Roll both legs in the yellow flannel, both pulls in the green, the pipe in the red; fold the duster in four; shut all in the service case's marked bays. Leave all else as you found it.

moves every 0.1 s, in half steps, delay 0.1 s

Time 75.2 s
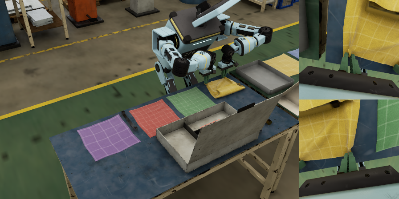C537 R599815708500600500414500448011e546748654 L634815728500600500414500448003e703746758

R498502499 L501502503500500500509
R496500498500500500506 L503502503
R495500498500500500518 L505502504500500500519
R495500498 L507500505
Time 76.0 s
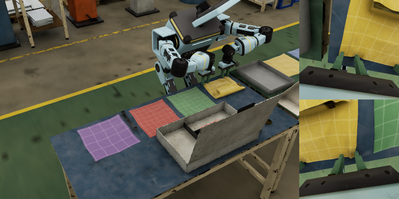C537 R597815707500600500414500449039e543748653 L636815730500600500414500448039e705746760

R495500498500500500504 L505500502500500500503
hold
R499500497 L502500501
hold
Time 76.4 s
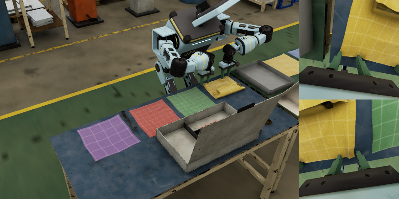C537 R596815707500600500414500448044e542747653 L637815730500600500414500448044e705745761

hold
R500500500
hold
R500500500500498500503 L500500500500500500503
R499492497500496500500 L503492499500502500500
R498484495500494500506 L505484498500504500507
R498474490500492500500 L508474497500510500500
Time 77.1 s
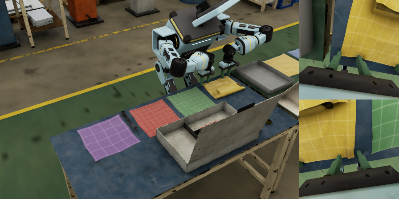C537 R596815706500600500415500447047e542747653 L637815730500600500414500449047e705744762

R499468487500488500507 L511470496502514501506
R500468485500484500500 L511468494502514501500
R501472483500484500505 L512472492500516500505
R504478482500482500500 L511478490500518500500
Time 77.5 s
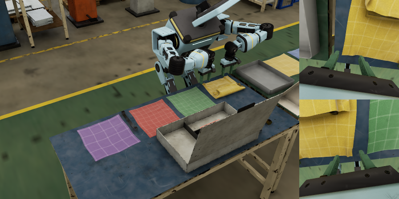C537 R595808704500600500420500440060e539743653 L639808729500600500410500457060e706741764

R507484484500480500504 L508484486500520500505
R510488483500478500500 L509488484500522500500
R511488481498476499505e496484500 L512488483501524498504
R510488478498474499500 L513488482501526498500
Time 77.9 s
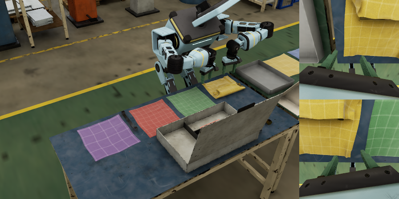C537 R597804700500600500430500429069e537741652 L642804726500600500404500471070e707739766

R511488476500470500504 L513488480500530500505
R513490475500470500500 L514490478500532500500e500492500
R515492476500470500504 L515490476500530500504e499490502
R515492476500468500500 L515492476500532500500
